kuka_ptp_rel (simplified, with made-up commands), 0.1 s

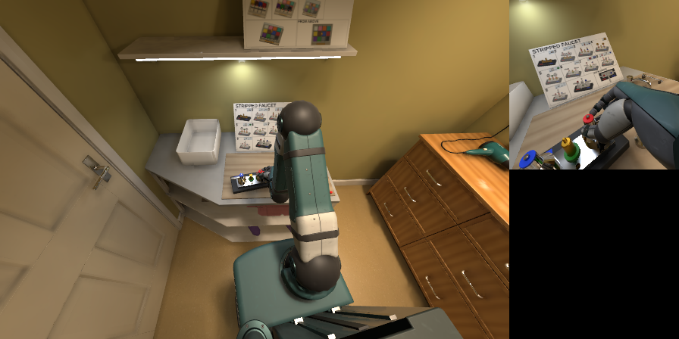R joints 4 44 140 -66 66, 543 7 108, 62 51 -59, 64 -77 1, 12, tips 15 27 124, 16 65 125, 7 44 63. Torso joints 655. Base. Head -12 52. Camera 14 157 821, 61 -13 -78, -21 -98 0

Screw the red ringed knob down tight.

PTP_REL {A1 0.06, A2 -0.97, A3 -0.07, A4 2.25, A5 -1.69}
GRIP(13.1)
SET_index({index_x 0.1, index_y 2.2, index_z 0.0})
SET_middle({middle_x 0.0, middle_y 0.0, middle_z 1.4})
